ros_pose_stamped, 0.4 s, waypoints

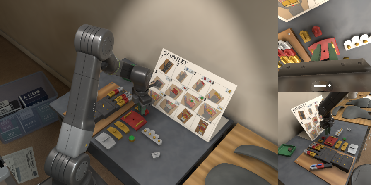R 529 120 55, 0 0 -100, -24 -97 0, 20. Base. Camera -113 -556 1057, 49 53 -69, 73 -68 0
pose: {position: {x: 0.5293, y: 0.1204, z: 0.0547}, orientation: {x: -0.993, y: 0.121, z: -0.001, w: 0.000}}
gripper: {position: 0.0198}
base: {forward: 0.0000, left: 0.0000, turn_left: 0.000}

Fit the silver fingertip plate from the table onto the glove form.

pose: {position: {x: 0.4623, y: -0.0078, z: 0.0461}, orientation: {x: -0.983, y: 0.185, z: -0.003, w: -0.001}}
